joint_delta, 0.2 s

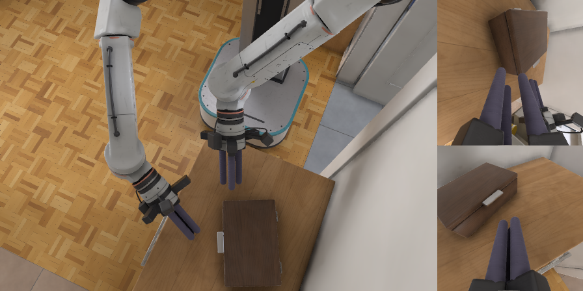R joints 96 3 43 42 35 -41 57, 861 105 46, 34 80 -50, 81 2 58, 8. L joints 130 8 32 107 46 67 -157, 713 144 69, 70 33 -63, 57 27 78, 28. Torso joints 777. Camera 936 206 955, -32 -14 -94, -40 92 0

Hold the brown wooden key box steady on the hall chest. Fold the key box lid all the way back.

R471451495440500503517492 L466492486479474492525500
